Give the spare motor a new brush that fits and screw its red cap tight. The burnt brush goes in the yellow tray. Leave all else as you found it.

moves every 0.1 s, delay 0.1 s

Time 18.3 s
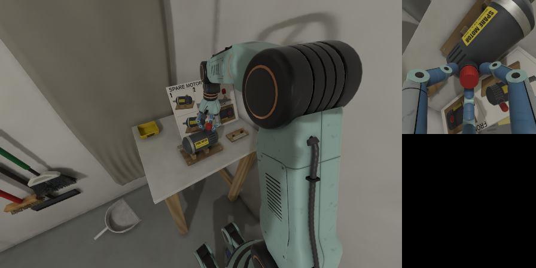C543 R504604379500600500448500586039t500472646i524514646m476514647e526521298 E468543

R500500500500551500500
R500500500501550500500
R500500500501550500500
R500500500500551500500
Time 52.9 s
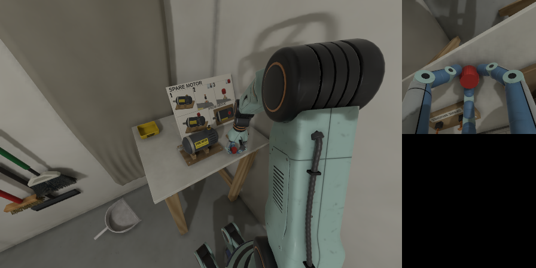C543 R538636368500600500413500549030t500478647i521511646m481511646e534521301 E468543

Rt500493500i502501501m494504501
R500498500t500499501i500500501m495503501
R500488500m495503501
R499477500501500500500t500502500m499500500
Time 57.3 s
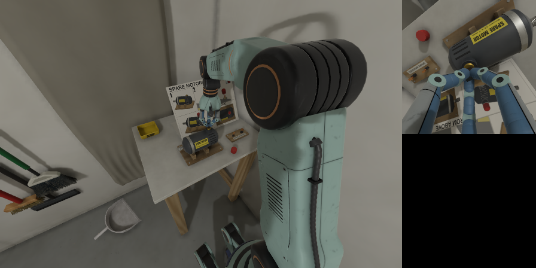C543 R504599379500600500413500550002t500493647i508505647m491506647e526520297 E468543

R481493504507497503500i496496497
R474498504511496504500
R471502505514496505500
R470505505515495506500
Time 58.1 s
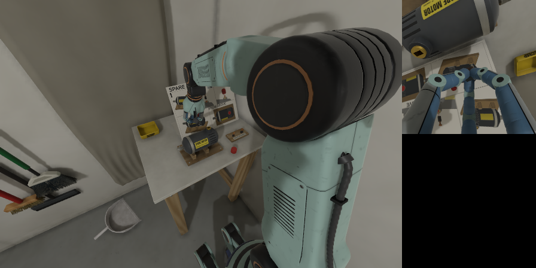C543 R479600384486594530408476532002t500493647i508505647m491506646e523518291 E468543

R452511513502488500500
R452511513501488500500
R453511513502488499500
R453512513502488499500
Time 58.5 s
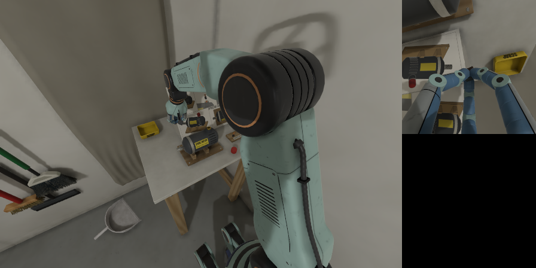C543 R458604390481593531404475514002t500493647i507505647m491506646e514526301 E468543

R453512514502488499500
R454512516503488499500
R454512516503488499500
R455513517502490499500
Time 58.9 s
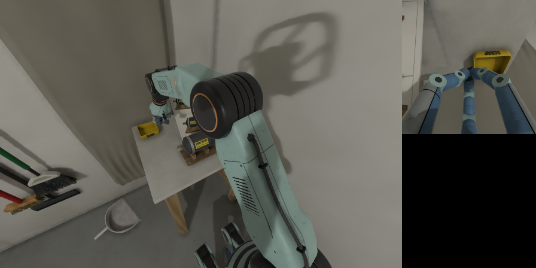C543 R434610397477593530403478493002t500493647i507505647m491506646e502539311 E468543

R456514518502491499500
R460515518502492499500t500506497i495496497
R465515516502494500500
R476514512502496500500
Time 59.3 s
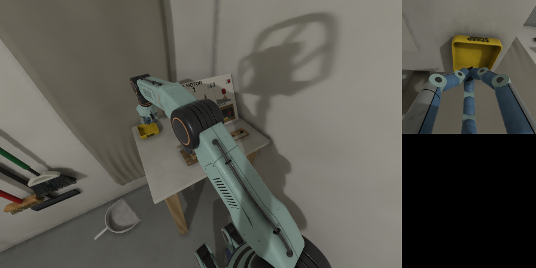C543 R418616403476593529404481482002t500493647i507505647m491506646e489562321 E468543

R485514509501497500500
R492508505i496496498m504497498
R497503502t499505498i497497498
R500499500501500501500
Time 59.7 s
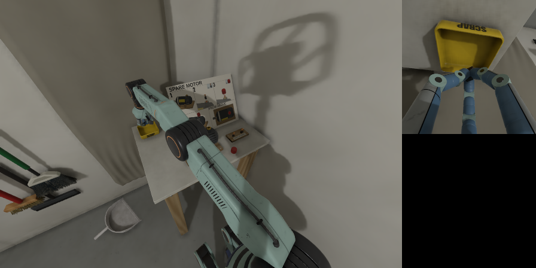C543 R412621406475593529404481478002t500493647i508505647m491506647e485573324 E468543

hold
hold
R502509499
R504517498
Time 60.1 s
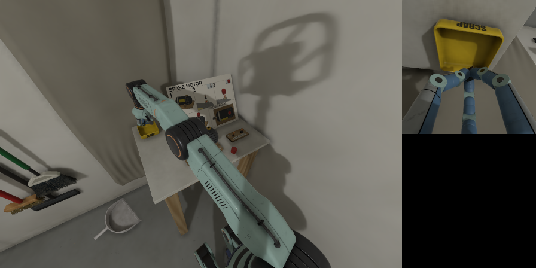C543 R412621406475592529404481478002t500493647i508505647m491506647e486569323 E468543

R504519497
R503518497499499499500
R502514498
R502511499
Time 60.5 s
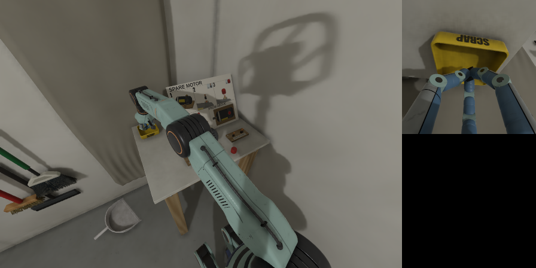C543 R414629405475593528404481478002t500493647i508505647m491506647e487567323 E468543

R502505499
hold
hold
R499501500
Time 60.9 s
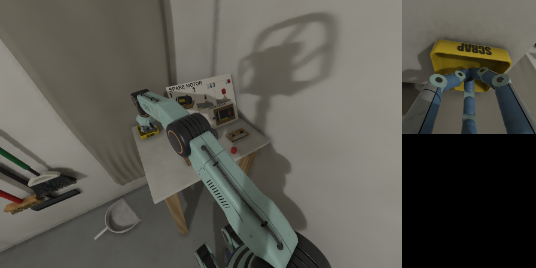C543 R414631405475593528404481478002t500493647i508505647m491506647e487566322 E468543

Rt500503498i497498499m503497498
Rt500501499i499499499m501499499
Rt500499500i501501500m499501500
Rt500497500i503502500m497502500
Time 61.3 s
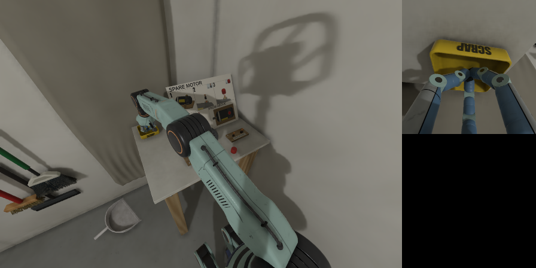C543 R414631405475593528404481478003t500493647i508505647m490506647e487566322 E468543

Rt500495500i505503500m496503500
Rt500488500i509505500m491505500
Rt500490500i507504500m495503500
Rt500494500i504502500m498501500
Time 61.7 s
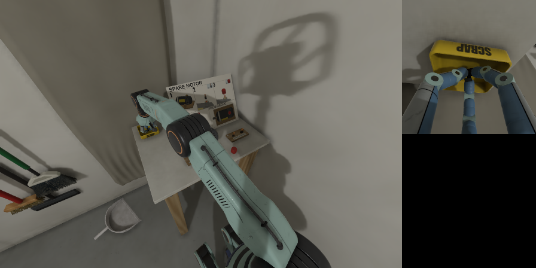C543 R414631405475593528404481478018t500484647i514508647m484510647e487566322 E468543

Rm500499500
hold
R500498500
R500487500
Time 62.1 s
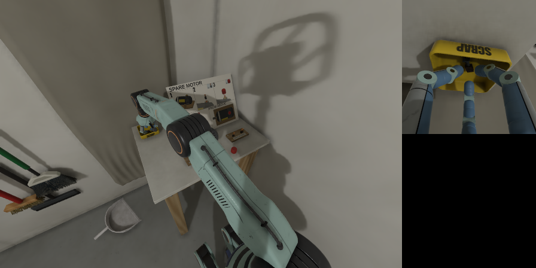C543 R414631405475593528404481478022t500481647i517510647m483510647e487566322 E468543

R501476500
R506472497500501500500
R514473494500503500500
R525472491499504501500
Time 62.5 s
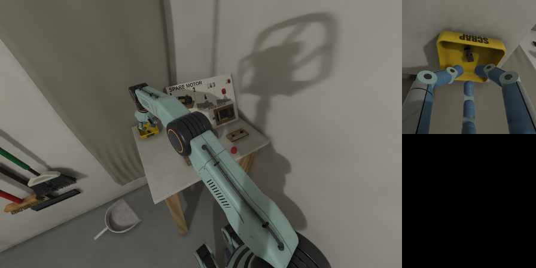C543 R416621404476593529404481479022t500481647i517510647m483509647e490560320 E468543

R534470489499505501500
R542471487499506500500
R545475487499506500500
R548479489499507500500
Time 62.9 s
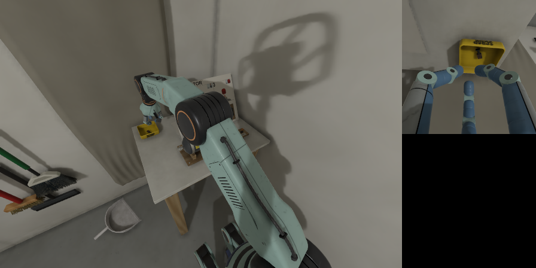C543 R432609399477593530403480487022t500481647i517510647m483509647e502540312 E468543

R550482491499508500500
R550485492499508500500
R550488493499509499500
R551491494498509499500
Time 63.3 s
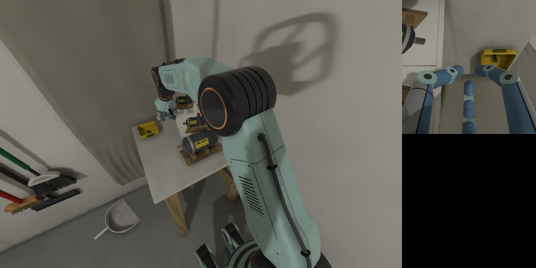C543 R454602395479593532402479498022t500481647i517510647m483509647e514527303 E468543

R553492494498509500500
R554495495499510500500
R554497496499510499500
R553500498499510499500
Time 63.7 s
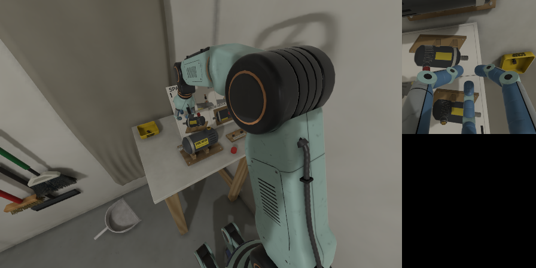C543 R478599393484593533403479513022t500481647i517510647m483509647e523520295 E468543

R553502499500509499500
R553505499500509499500
R553507500499509499500
R552510501499509499500
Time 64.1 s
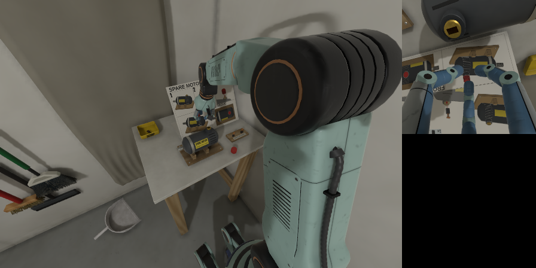C543 R501600393489593534406479526022t500481647i517510647m483509647e529517291 E468543

R551512501499509498500
R550516502497508498500
R547519503494507497500
R541520504489506497500
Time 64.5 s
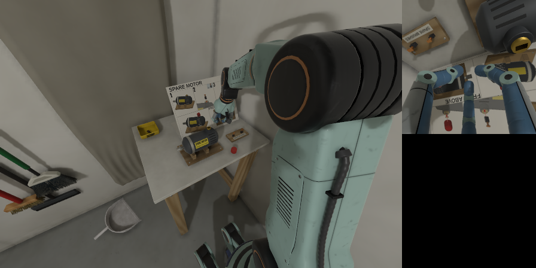C543 R524607394495595532410482539022t500481647i517510647m483509647e532518294 E468543

R533520505485505498500
R526522505483504498500
R521523504485503498500
R513523502489503499500
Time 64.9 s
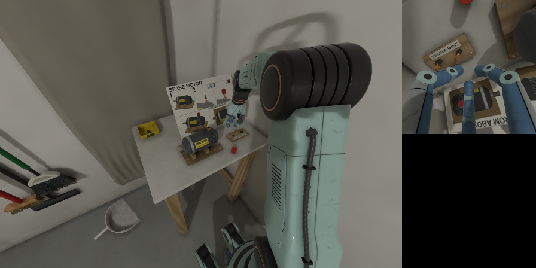C543 R538616395499599510412494547022t500481647i517510647m483509647e535526309 E468543

R508522501492503500500
R503513501496501500500
hold
hold
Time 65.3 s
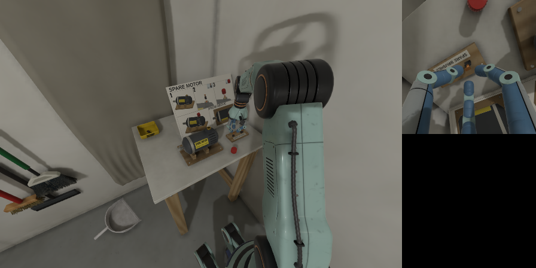C543 R541623395500600500413500550022t500481647i517510647m483509647e536530314 E468543

R500500500500500500500
R500502500
R500509500
R500517500
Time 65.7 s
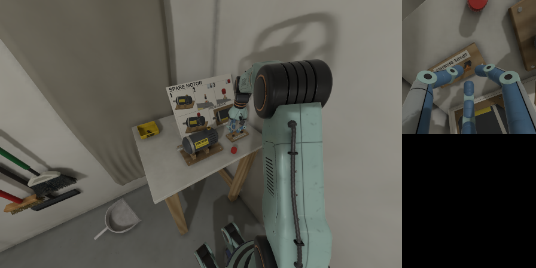C543 R541624395500600500413500550022t500481647i517510647m483509647e536530315 E468543

R501517501
R501514500
hold
R500502500
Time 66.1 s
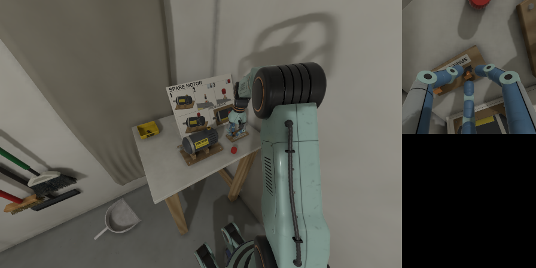C543 R541631395500600500413500550022t500481647i517510647m483509647e536532317 E468543

hold
hold
Rt500506500i495497500m504498500
hold
Rt500506499i495497499m504498500
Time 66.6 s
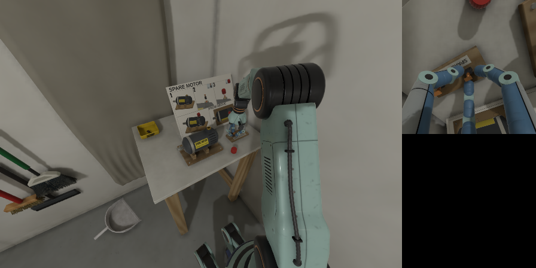C543 R541631395500600500413500550016t500485647i514508647m485508647e536532317 E468543

Rt500506499i494497499m505498500
Rt500505500i495497500m504498500
Rt500504500i496497500m505497500
Rt500504500i495497500m505497500
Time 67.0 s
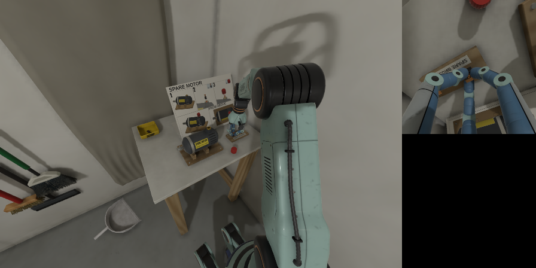C543 R541631395500600500413500550004t500491647i508505647m490506647e536532317 E468543

Rt500502500m501499500
Rt500503498i495497497m504497497
R500501500499499500500
hold
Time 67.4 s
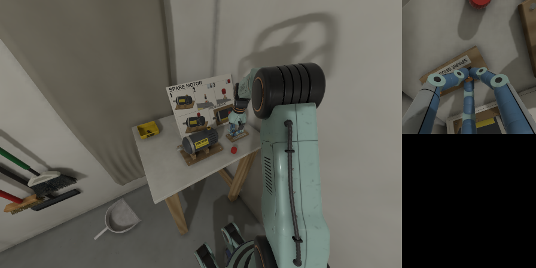C543 R541631395500600500413500550002t500491647i507504647m491505647e536532317 E468543

R500500500
hold
hold
R500496500
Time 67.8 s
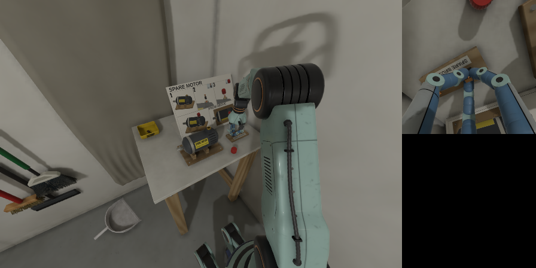C543 R541631395500600499413500549002t500491646i507504647m491505647e536532317 E468543

R500492500
R500491500
R499490500501501500500
R495483498504500500500
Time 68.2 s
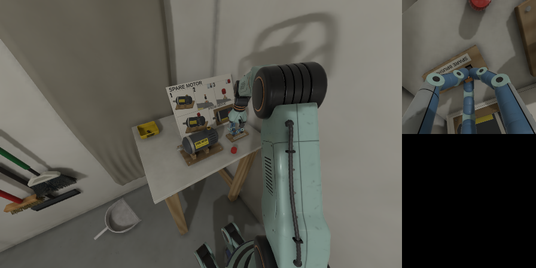C543 R541627395500600500413500550002t500491646i507504647m491505647e536531316 E468543

R491475496508500500500
R485471492512500500500
R479470490515500501500
R473470487516500502500
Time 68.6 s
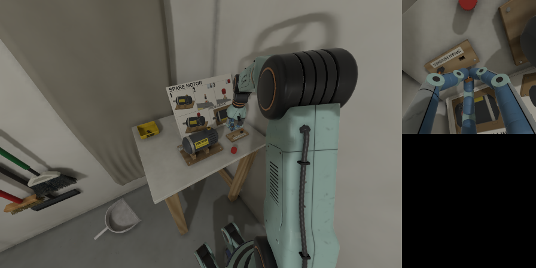C543 R535615393499598517413491549002t500491646i507504647m491505647e534522302 E468543

R468469485514499503500
R464468484505499502500
R463470485495500501500
R465474487487500500500
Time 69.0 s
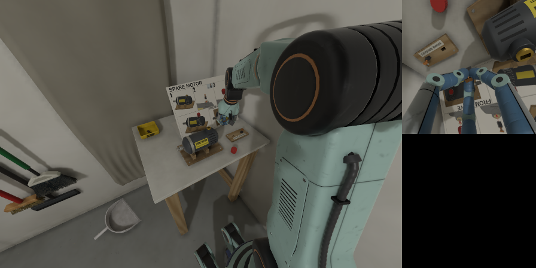C543 R520601386496596526413484547002t500491646i507504647m491505647e531516288 E468543

R468479488483500499500
R471485489484500498500
R474490491487500498500
R482499493491500498500
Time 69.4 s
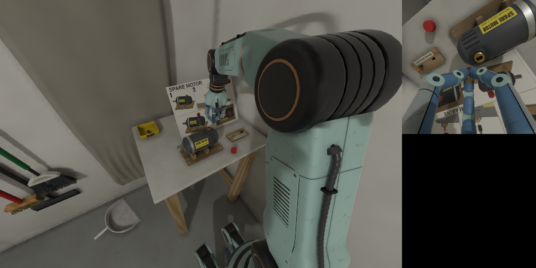C543 R507594380499600504413497549002t500491646i507504647m491505647e528519295 E468543

R490508496495500499500
R495507499497500500500
R499502500
hold
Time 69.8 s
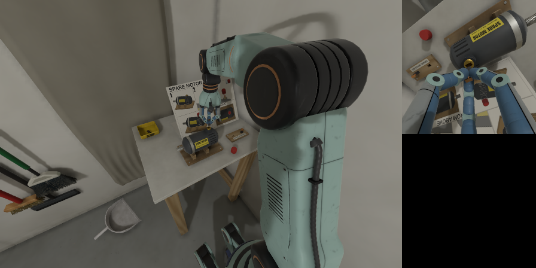C543 R504596379500600499413501550002t500491646i507504647m491505647e526520297 E468543

hold
R500503499501499501500
R500505499502498501500
R500504499502497501500
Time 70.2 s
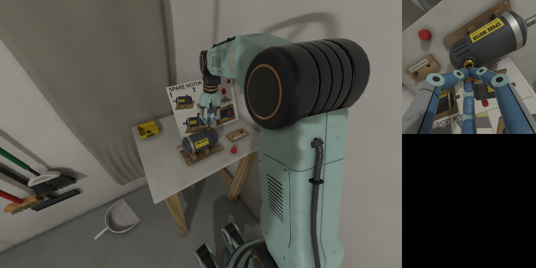C543 R504597379499600500412499548002t500491646i507504647m491505647e527520296 E468543

R500504499501497502500
R500505500
R500505500
R500504500
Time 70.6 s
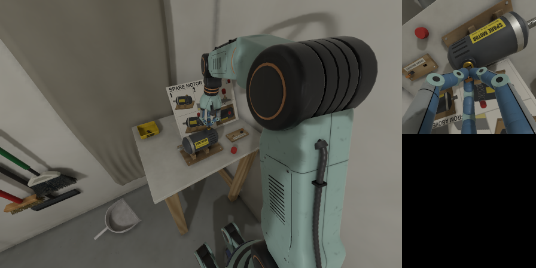C543 R504599379498600501411497546002t500491646i507504647m491505647e527520296 E468543

R500503500
R500503500
R500504500
hold
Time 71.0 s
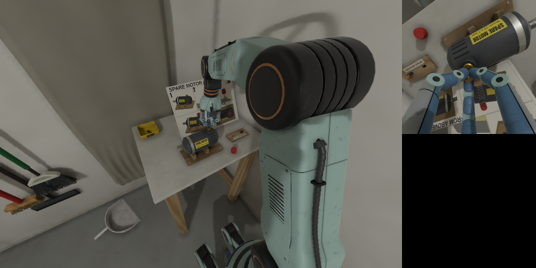C543 R504601378498600501411497546002t500491646i507504647m491505647e527520296 E468543

hold
hold
R500502500
R500505500i497498498m504498498
R500506501
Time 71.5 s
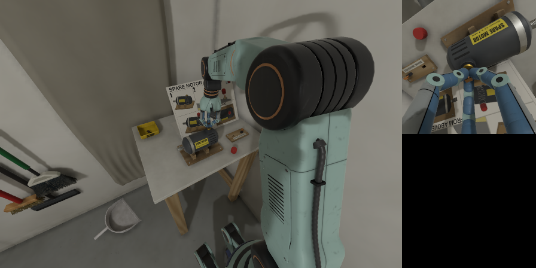C543 R504602379498600501411497546002t500491646i507504647m491505647e527520297 E468543

R500506501
hold
hold
hold
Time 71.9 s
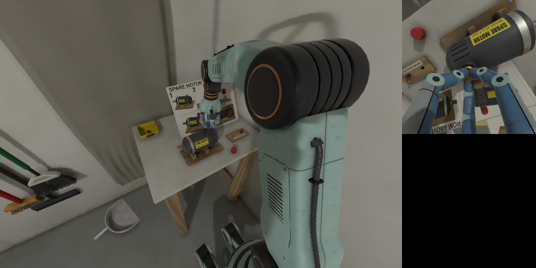C543 R504603379498600501411497546002t500491646i507504647m491505646e527520297 E468543

Rt500502499i498499499m502499499
Rt500501500i499500500m501500500
Rt500498500i502501500m498501500
Rt500496500i504502500m496502500
Rt500489500i510506500m491506500
Rt500480500i517511500m484510500
